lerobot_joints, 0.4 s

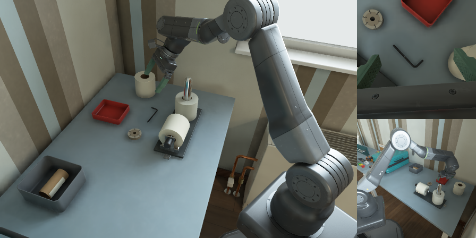R joints 3 52 54 31 65 89, 739 10 928, 22 45 -86, 96 -26 11, 110. Torso joints 414. Camera 14 536 1530, 54 -51 -67, -66 -75 4
{"j1.pos": 3.2, "j2.pos": 51.8, "j3.pos": 53.8, "j4.pos": 30.8, "j5.pos": 65.0, "j6.pos": 89.4, "grip.pos": 100, "t1.pos": 414.0}

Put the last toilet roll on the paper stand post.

{"j1.pos": 9.1, "j2.pos": 60.5, "j3.pos": 41.6, "j4.pos": 39.3, "j5.pos": 64.7, "j6.pos": 96.7, "grip.pos": 100, "t1.pos": 414.0}
